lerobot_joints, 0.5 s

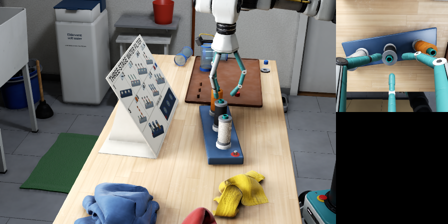R joints 103 12 -85 69 -86 99 15, 593 64 984, 0 0 -100, -74 -67 0, 51, tips 0 -32 199, 28 16 200, -28 16 199. Torso joints 280. Base. Camera 1021 1439 1642, -16 -88 -46, -98 18 0
{"j1.pos": 103.1, "j2.pos": 11.6, "j3.pos": -85.0, "j4.pos": 68.6, "j5.pos": -85.9, "j6.pos": 98.9, "j7.pos": 15.5, "grip.pos": 29, "thumb_x.pos": 0.0, "thumb_y.pos": -31.9, "thumb_z.pos": 199.4, "index_x.pos": 27.9, "index_y.pos": 15.9, "index_z.pos": 199.7, "middle_x.pos": -28.0, "middle_y.pos": 16.1, "middle_z.pos": 199.4, "t1.pos": 280.0, "forward.pos": 0.0, "left.pos": 0.0, "turn_left.pos": 0.0}

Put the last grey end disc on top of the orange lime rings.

{"j1.pos": 102.0, "j2.pos": 31.2, "j3.pos": -83.0, "j4.pos": 94.1, "j5.pos": -83.8, "j6.pos": 100.4, "j7.pos": 21.7, "grip.pos": 30, "thumb_x.pos": 0.0, "thumb_y.pos": -32.4, "thumb_z.pos": 199.3, "index_x.pos": 28.4, "index_y.pos": 16.0, "index_z.pos": 199.6, "middle_x.pos": -28.0, "middle_y.pos": 16.0, "middle_z.pos": 199.6, "t1.pos": 280.0, "forward.pos": -0.1, "left.pos": -0.1, "turn_left.pos": 0.0}
